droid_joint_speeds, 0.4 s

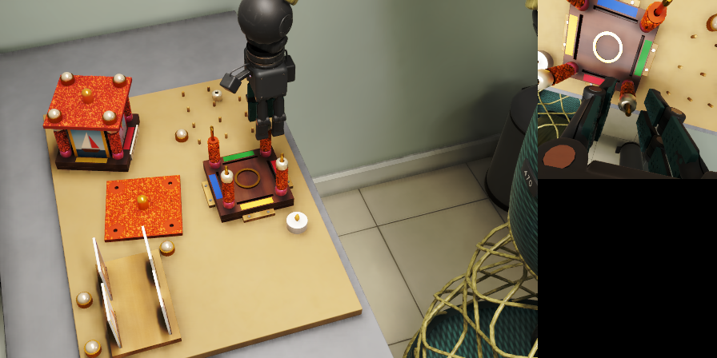R joints 149 32 18 125 -56 -45 36, 593 -245 136, 0 0 -100, 19 -98 0, 38. Torso joints 596. Camera 691 693 1077, -7 -64 -76, -99 11 0

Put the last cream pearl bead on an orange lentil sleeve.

[0.07, 0.02, 0.02, -0.01, 0.07, -0.08, -0.05, 0.66, 0.000]
